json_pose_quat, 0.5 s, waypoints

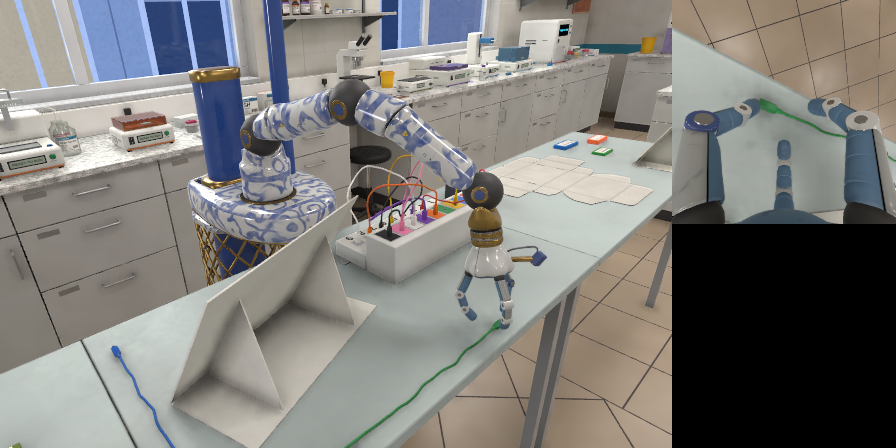R 719 98 43, 24 -6 -97, -3 -100 6, 62, tips 0 -39 147, 34 19 147, -34 20 146. Base. Camera 1071 -592 593, -70 58 -42, 65 76 -4
{"arm": {"position": [0.719, 0.098, 0.043], "rotation": [0.031, 0.992, -0.013, 0.123], "gripper": 0.062, "thumb": [0.000, -0.039, 0.147], "index": [0.034, 0.019, 0.147], "middle": [-0.034, 0.020, 0.146]}, "base": [0.000, 0.000, 0.000]}

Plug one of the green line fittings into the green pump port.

{"arm": {"position": [0.719, 0.097, 0.042], "rotation": [0.031, 0.992, -0.012, 0.124], "gripper": 0.056, "thumb": [0.000, -0.047, 0.147], "index": [0.027, 0.015, 0.150], "middle": [-0.027, 0.016, 0.149]}}
